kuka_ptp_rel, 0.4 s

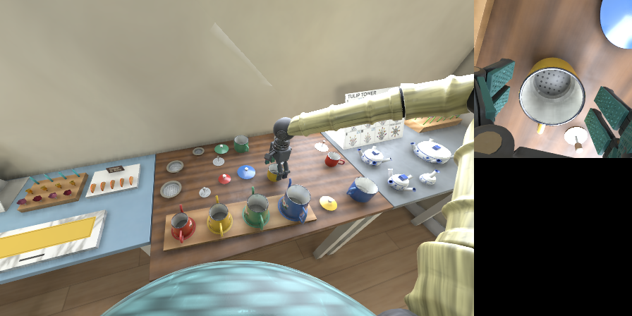R joints 116 41 45 113 -81 -58 -48, 676 -201 858, 0 0 -100, 94 34 0, 96. Torso joints 639. Base. Camera 132 -3 1490, 70 -2 -71, -3 -100 0

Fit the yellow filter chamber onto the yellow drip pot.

PTP_REL {A1 -0.01, A2 -0.39, A3 -0.14, A4 -0.17, A5 -0.08, A6 -0.22, A7 -0.30}
GRIP(55.8)
